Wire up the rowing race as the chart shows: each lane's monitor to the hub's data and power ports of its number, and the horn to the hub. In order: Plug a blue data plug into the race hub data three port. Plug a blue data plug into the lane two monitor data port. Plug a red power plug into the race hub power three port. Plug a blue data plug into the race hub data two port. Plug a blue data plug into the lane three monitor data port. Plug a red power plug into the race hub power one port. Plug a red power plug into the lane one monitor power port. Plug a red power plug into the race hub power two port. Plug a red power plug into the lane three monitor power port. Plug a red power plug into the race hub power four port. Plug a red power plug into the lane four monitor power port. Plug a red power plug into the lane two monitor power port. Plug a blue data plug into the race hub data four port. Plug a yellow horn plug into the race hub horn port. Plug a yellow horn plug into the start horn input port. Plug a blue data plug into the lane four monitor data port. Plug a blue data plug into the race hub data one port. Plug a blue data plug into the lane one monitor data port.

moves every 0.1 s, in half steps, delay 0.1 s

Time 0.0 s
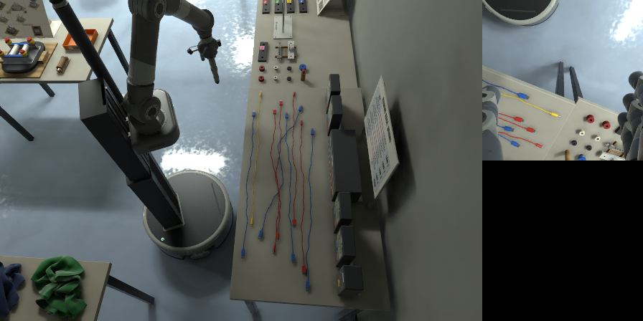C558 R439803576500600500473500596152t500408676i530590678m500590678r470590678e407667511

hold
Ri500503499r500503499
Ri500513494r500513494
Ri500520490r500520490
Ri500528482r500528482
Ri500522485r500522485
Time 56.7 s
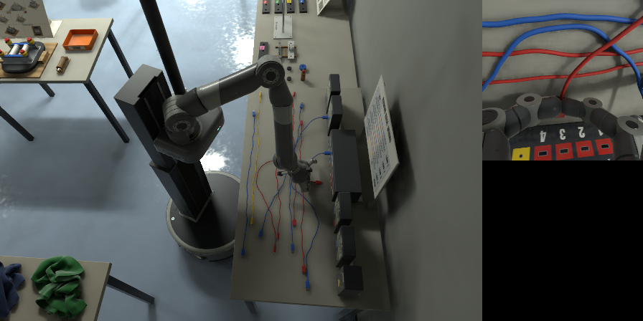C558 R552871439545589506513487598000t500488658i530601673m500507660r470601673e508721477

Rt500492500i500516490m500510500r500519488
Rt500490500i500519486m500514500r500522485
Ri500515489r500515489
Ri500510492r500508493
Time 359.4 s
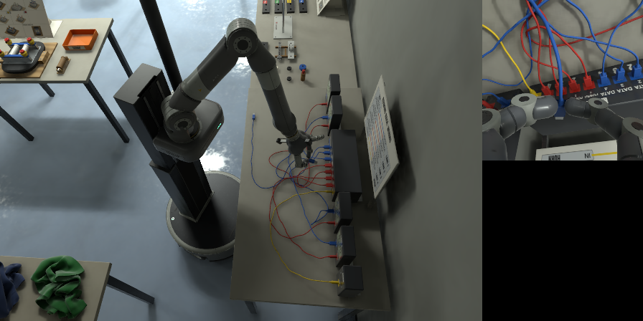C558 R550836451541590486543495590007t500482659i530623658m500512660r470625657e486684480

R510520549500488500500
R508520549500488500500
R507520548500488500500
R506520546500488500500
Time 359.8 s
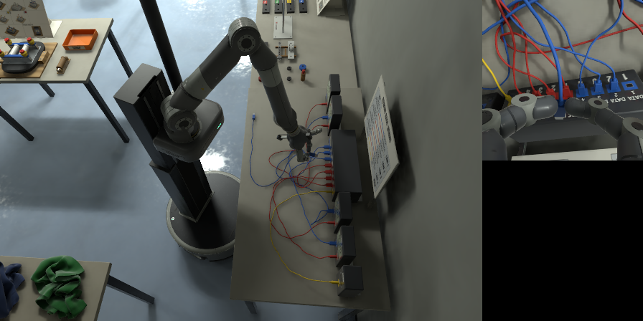C558 R552842463542590490533495594007t500482659i530623658m500512660r470625657e488689488

R507520548500488500500
R507522548500488500500
R507522548500488500500
R507524548500488500500
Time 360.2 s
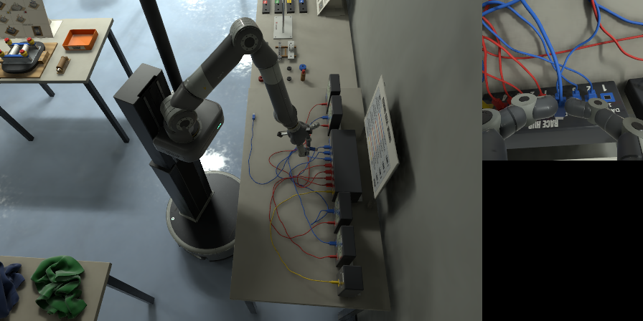C558 R554846473543590493526495597007t500482659i530623658m500512660r470625657e489692492

R506524546500488500500
R506524546499488498500
R509524547499488498500
R515536550498488501500
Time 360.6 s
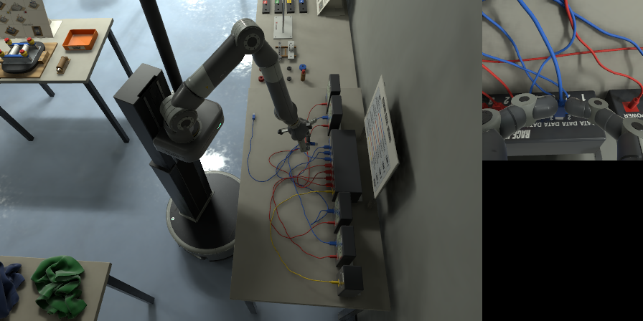C558 R556852485544590497515496599007t500482659i530623658m500512660r470625657e490699500

R525548552498488501500
R527548538500490500500
R524536522502494499500
R512518507502496499500
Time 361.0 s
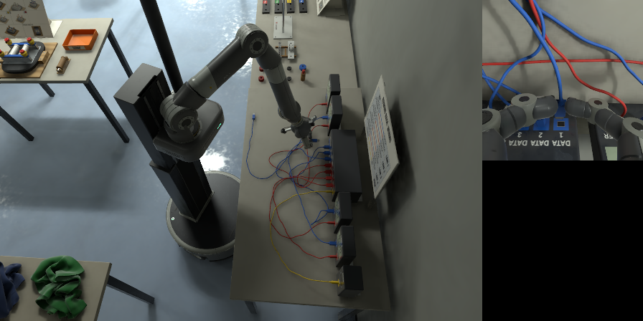C558 R561862493543590499508497600007t500482659i530623658m500512660r470625657e494709503

R503504501
hold
hold
R519500498500502500500
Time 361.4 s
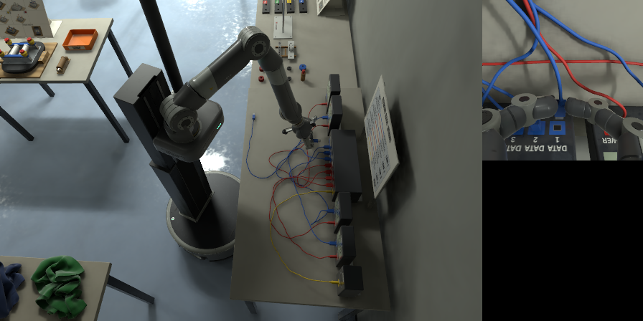C558 R562863494543590500507496600007t500482659i530623658m500512660r470625657e494709503

R536500496500504500500
R539500495
R536500496
R528498498
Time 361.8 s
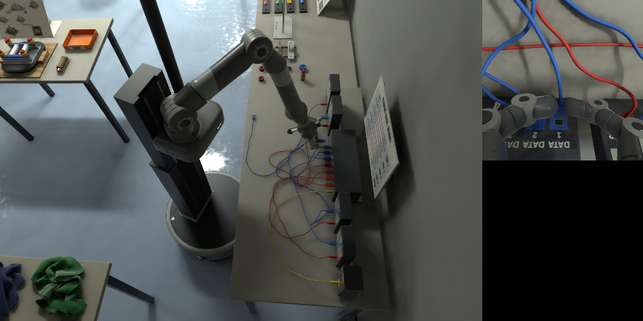C558 R570863493543590499509497600007t500482659i530623658m500512660r470625657e498711499

R521498497
R516500497
R514500498
R511500499
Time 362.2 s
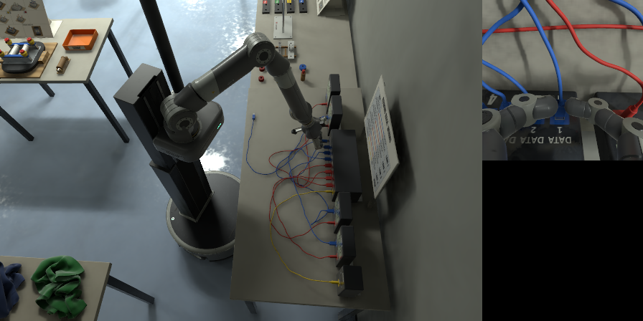C558 R573863492543590499509496600007t500482659i530623658m500512660r470625657e499712496

R513498499
hold
R506500499
hold
hold
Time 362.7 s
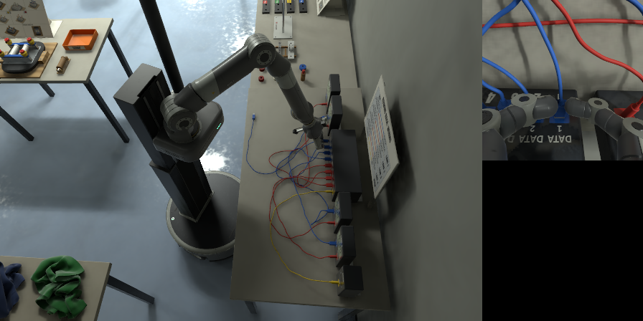C558 R574863492543590499509496600007t500482659i530623658m500512660r470625657e500713496

R511500499
R514498498
R517498499
R522500499
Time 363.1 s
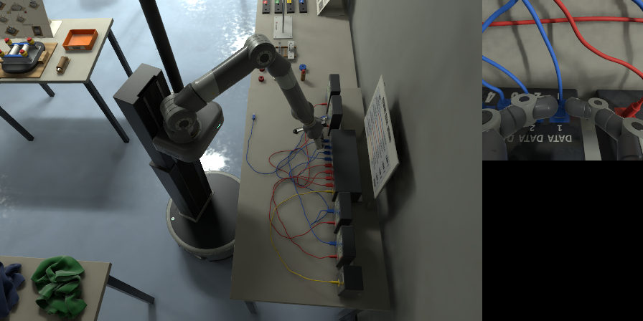C558 R575863492543590499509497600007t500482658i530623658m500513660r470625657e500713495

R522500499
R522498499i500505496r500505495
R522500499
R520500500502500499500i500502498r500505494
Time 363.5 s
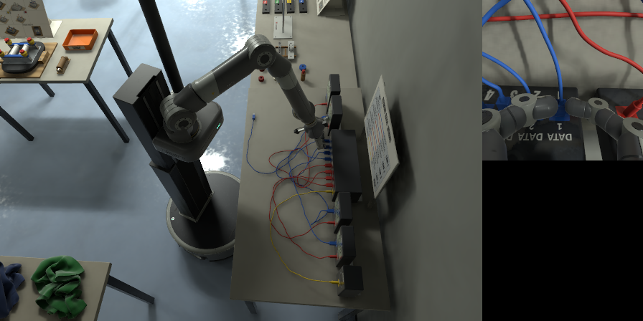C558 R576863492543590499509497600007t500482658i530626656m500513660r470627655e500713495

R513500500r500505494
R508500498r500505495
R506500499
hold
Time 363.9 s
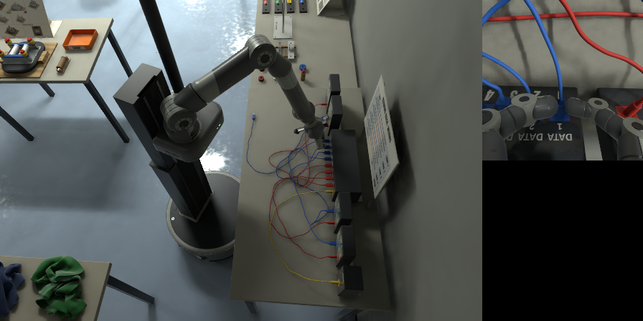C558 R576863492543590499509497600007t500482658i530627655m500513660r470628654e500713495

Rr500498502
Rr500495504
Rt500510494m500485491r500497503
R505500497t500503498m500495497r500501499
R502500499t500499500m500501500r500501500
R500498500t500498500m500502500r500503497
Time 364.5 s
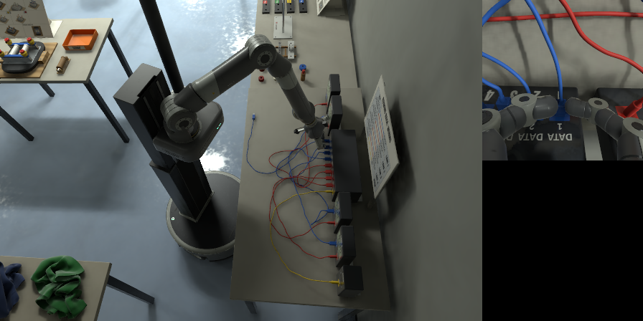C558 R576863492543590499509496599007t500482658i530626655m500513660r470629653e500713495

R496494500t500496500m500504500
R481476502500498500500t500495500m500505500
R465458505500496500500t500495500i500499501m500507500r500499501
R447448514500488500500t500497500r500498502
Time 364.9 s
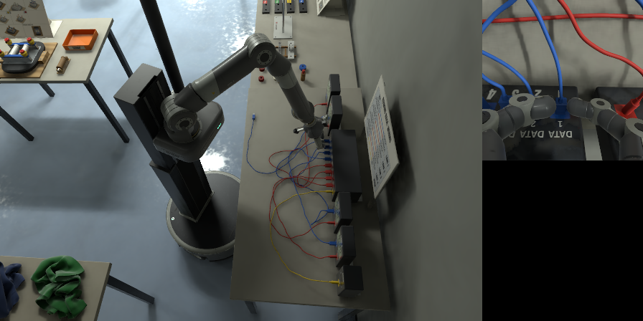C558 R574861492543590500509496600013t500479658i530626655m500516660r470629653e499710495

R432452519500480500500r500497503
R430472524503474501500i500499501r500498502
R433492527503468501500r500499501
R437502530501466502500r500499501
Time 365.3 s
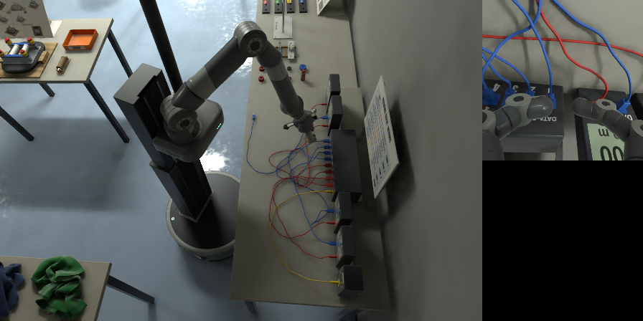C558 R559851498543590508491495600021t500476658i530625656m500521660r470626656e491697495

R436504533503466501500
R435504531503466501500t500501500
R438504529503466501500
R438504529503466501500
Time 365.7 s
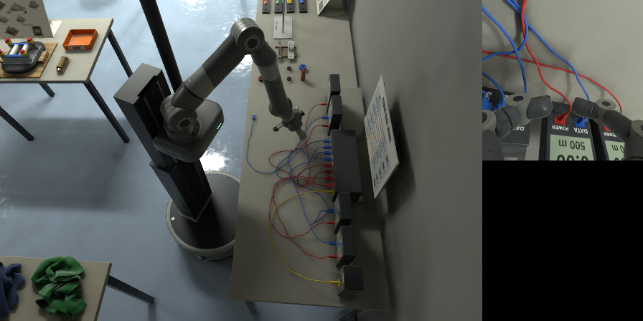C558 R544851505539590520466494594021t500476658i530625657m500521660r470625657e489695496

R438504529503466501500
R438504529503466501500
R440504528501466502500
R439506531502466504500
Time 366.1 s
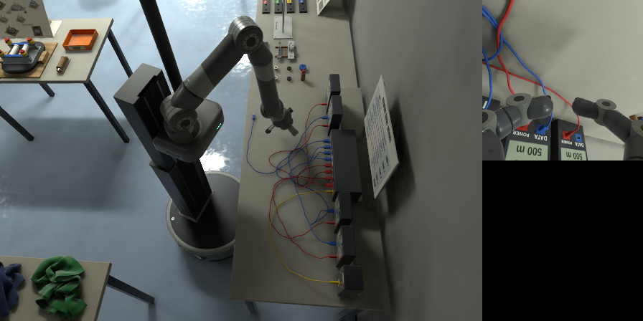C558 R531852512532590530442493581021t500477658i530625657m500521660r470625657e488694497

R439506531504466503500
R438504529503466501500
R438504529501466502500
R439504531501466502500
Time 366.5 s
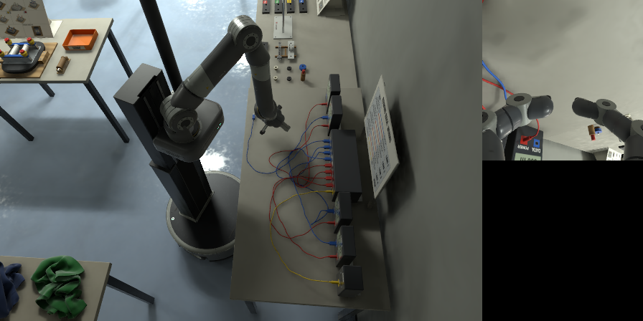C558 R519853518523590538425492566021t500477658i530625657m500521660r470625657e487694498

R439504531502468504500
R438504529502468504500
R439504531501466502500
R440504533501466502500
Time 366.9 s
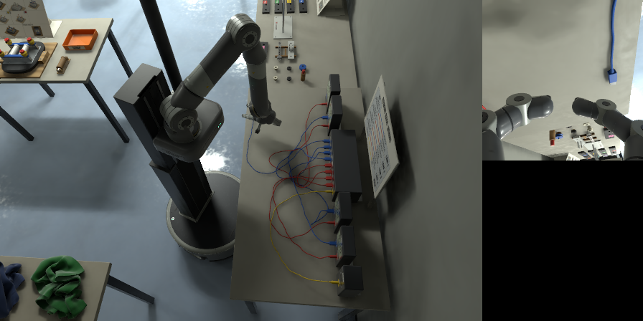C558 R503854526510590543409490541021t500477658i530625657m500521660r470625657e485694502

R442508532502466504500e490508525
R445514533502468504500e492516530
R453522531501474502500e498522528
R464528528501482502500
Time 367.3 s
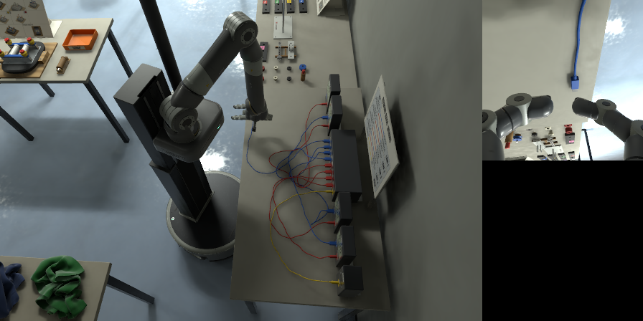C558 R491856532498589545403489519021t500477658i530625657m500521660r470625657e483696506

R477530522501488502500
R491518513500494500500
hold
hold
